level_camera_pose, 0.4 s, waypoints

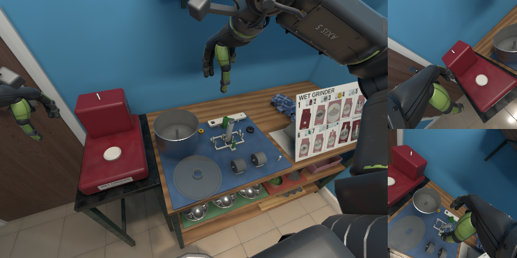R 57 208 391, 0 100 0, -35 0 94, 70, tips 15 3 124, 24 87 125, 6 90 125, -10 40 66, -22 39 60. L -394 298 316, 0 100 0, 14 0 -99, 70, tips 15 -3 124, 24 -87 125, 6 -90 125, -10 -40 66, -22 -39 60. Base. Head -21 45. Camera 627, 0 71 71, 100 0 0
R514552348500600500465500594070t500500500i500500500m500500500r500500500l500500500 L402575329500600500514500401070t500500500i500500500m500500500r500500500l500500500 B500500500 E500500

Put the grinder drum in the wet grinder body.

R514552348500600500465500594035t500519500i500484500m500480500r500500501 L419586341501600500481500402035t500481500i500516500m500520500l501500500 E501500
